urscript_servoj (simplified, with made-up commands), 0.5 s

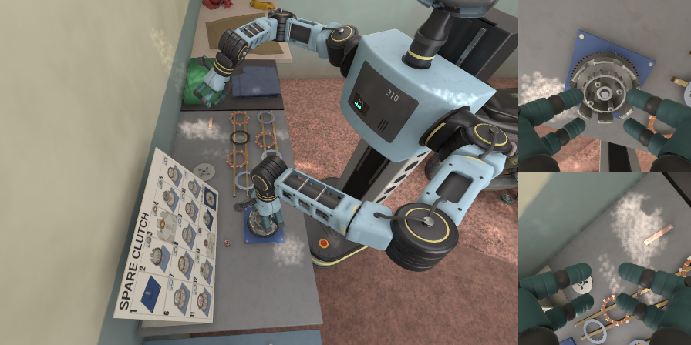R joints 63 75 -56 117 -115 83 8, 512 -347 893, 46 -10 -88, -77 -53 -34, 24, tips 19 -20 109, 19 20 109, -19 19 109, -19 -19 109. L joints 89 26 -101 91 -91 78 -26, 482 73 776, 0 0 -100, -2 -100 0, 39, tips 19 28 113, 19 -28 113, -19 -28 113, -19 29 113. Torso joints 578. Base. Camera 653 348 1450, -27 -52 -81, -91 42 4
right: servoj([1.1013, 1.3088, -0.9788, 2.0479, -2.0041, 1.4438, 0.1481])
right: rq_move(201)
right: set_thumb([0.019, -0.020, 0.109])
right: set_index([0.019, 0.020, 0.109])
right: set_middle([-0.019, 0.019, 0.109])
right: set_ring([-0.019, -0.019, 0.109])
left: servoj([1.5569, 0.4576, -1.7619, 1.5881, -1.5844, 1.3700, -0.4578])
left: rq_move(165)
left: set_thumb([0.019, 0.028, 0.113])
left: set_index([0.019, -0.028, 0.113])
left: set_middle([-0.019, -0.028, 0.113])
left: set_ring([-0.019, 0.029, 0.113])
set_torso([0.578])
set_base([0.000, 0.000, 0.0000])

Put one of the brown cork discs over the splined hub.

right: servoj([1.1004, 1.3081, -0.9797, 2.0505, -2.0059, 1.4442, 0.1514])
right: rq_move(203)
right: set_thumb([0.019, -0.019, 0.109])
left: servoj([1.5773, 0.4619, -1.7464, 1.5942, -1.5649, 1.3959, -0.4594])
left: rq_move(162)
left: set_thumb([0.019, 0.029, 0.113])
left: set_index([0.019, -0.029, 0.113])
left: set_middle([-0.019, -0.029, 0.113])
left: set_ring([-0.019, 0.028, 0.113])
set_base([0.000, 0.000, 0.0002])
